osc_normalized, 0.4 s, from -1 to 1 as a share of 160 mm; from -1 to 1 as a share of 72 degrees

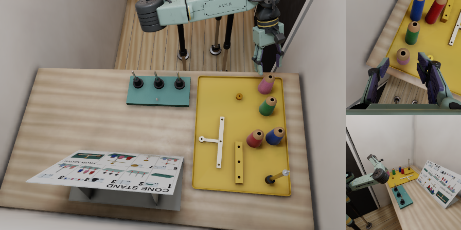R 631 138 134, 52 10 -85, 18 -98 0, 64. Base. Camera 1083 -177 938, -37 -6 -93, 12 99 -11

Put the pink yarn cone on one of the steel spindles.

[0.152, 0.028, -0.246, 0.000, 0.000, 0.000, -0.07, 0.000, 0.000, 0.000]
